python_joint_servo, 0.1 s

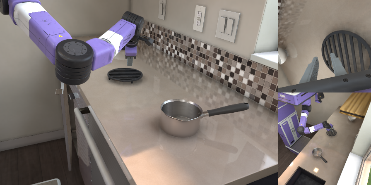R joints 75 67 -89 122 -92 67 63, 756 39 87, 21 61 -77, -26 -72 -64, 34. Torso joints 466. Camera 342 -1012 452, 37 82 -43, 92 -39 4
arm.servo_j([1.303, 1.172, -1.551, 2.135, -1.599, 1.165, 1.100])
arm.gripper.move(0.034)
torso.move(0.466)

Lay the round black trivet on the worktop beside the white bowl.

arm.servo_j([1.303, 1.167, -1.560, 2.134, -1.608, 1.161, 1.099])
